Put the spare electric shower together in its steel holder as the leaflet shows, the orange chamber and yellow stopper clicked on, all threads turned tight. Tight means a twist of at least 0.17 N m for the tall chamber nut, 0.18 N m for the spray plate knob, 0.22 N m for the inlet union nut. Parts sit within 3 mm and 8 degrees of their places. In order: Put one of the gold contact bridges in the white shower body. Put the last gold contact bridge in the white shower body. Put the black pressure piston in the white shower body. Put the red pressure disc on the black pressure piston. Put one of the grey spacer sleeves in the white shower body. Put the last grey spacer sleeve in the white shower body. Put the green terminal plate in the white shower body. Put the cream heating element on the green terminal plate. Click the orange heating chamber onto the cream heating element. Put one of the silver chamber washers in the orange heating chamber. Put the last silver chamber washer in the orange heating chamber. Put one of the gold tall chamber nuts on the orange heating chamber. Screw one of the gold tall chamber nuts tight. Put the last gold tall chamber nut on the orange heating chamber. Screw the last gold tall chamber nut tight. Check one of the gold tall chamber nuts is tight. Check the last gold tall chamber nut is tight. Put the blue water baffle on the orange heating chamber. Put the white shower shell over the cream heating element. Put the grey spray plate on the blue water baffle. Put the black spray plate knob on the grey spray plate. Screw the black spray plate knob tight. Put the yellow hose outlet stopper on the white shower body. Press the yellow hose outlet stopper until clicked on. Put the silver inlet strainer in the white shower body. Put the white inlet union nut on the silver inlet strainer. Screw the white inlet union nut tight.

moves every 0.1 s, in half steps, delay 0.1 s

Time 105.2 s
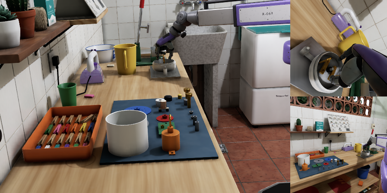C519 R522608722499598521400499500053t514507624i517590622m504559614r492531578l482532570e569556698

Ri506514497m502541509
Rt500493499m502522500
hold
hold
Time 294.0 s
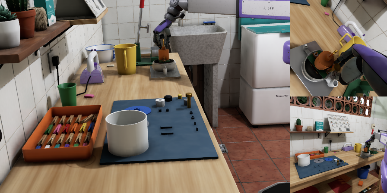C519 R522594732507600501401507485017t514531622i524564623m506563622r491531575l483531567e563542719

R502498500502618500500t503515494i498491498m500493497r500499496l501499496
R502498498502618500500t502516494m500492497r500499496l501499496
R502498500502616500500t502512496i499493499m500494498l501500498
R502498500502596500500t500504499i500497499m500498499r500500501l500501501
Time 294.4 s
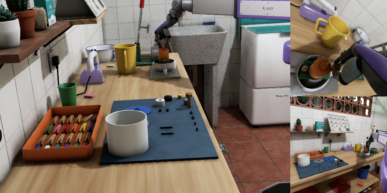C519 R522594732506600495415508552016t515532621i524564623m506563622r492530572l483530562e563542706

R502498500504568500500t500499500i500500499m500501500r500501502
R500498500502518498500i500501500l500500502
R500498498502470498500t501500500i500502500m500501500
R500498498500424498500t501500500m500501500l500500501
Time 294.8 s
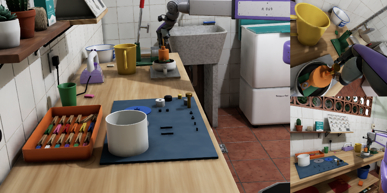C519 R522594732504600494444507583020t514530622i524565623m506564623r492530573l483531563e559542699

R500498498500398500500m500501500
R500498498500384502500m500501500
R500498498500380502500
R500496498498382502500t499500500
